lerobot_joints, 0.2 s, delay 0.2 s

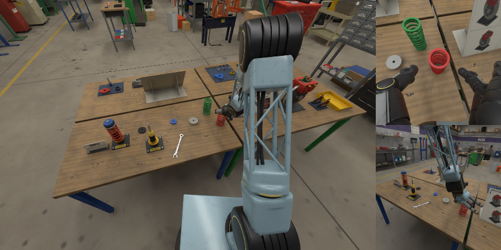R joints -9 37 -16 120 -34 -21 123, 791 -31 189, 65 3 -76, 5 -100 0, 98, tips 0 -61 176, 30 124 157, 0 60 178, -30 125 157. Torso joints 567. Camera 18 208 935, 65 3 -76, 5 -100 0
{"j1.pos": -8.9, "j2.pos": 37.3, "j3.pos": -15.8, "j4.pos": 120.4, "j5.pos": -33.8, "j6.pos": -21.2, "j7.pos": 123.4, "grip.pos": 64, "thumb_x.pos": 0.0, "thumb_y.pos": -61.5, "thumb_z.pos": 175.9, "index_x.pos": 30.3, "index_y.pos": 124.3, "index_z.pos": 157.1, "middle_x.pos": 0.0, "middle_y.pos": 59.6, "middle_z.pos": 178.5, "ring_x.pos": -30.3, "ring_y.pos": 124.5, "ring_z.pos": 157.1, "t1.pos": 567.4}

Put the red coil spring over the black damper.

{"j1.pos": -8.8, "j2.pos": 38.2, "j3.pos": -15.9, "j4.pos": 119.7, "j5.pos": -33.4, "j6.pos": -21.5, "j7.pos": 123.2, "grip.pos": 65, "thumb_x.pos": 0.0, "thumb_y.pos": -61.7, "thumb_z.pos": 175.8, "index_x.pos": 30.3, "index_y.pos": 124.6, "index_z.pos": 156.8, "middle_x.pos": 0.0, "middle_y.pos": 60.0, "middle_z.pos": 178.5, "ring_x.pos": -30.3, "ring_y.pos": 124.4, "ring_z.pos": 157.2, "t1.pos": 567.4}
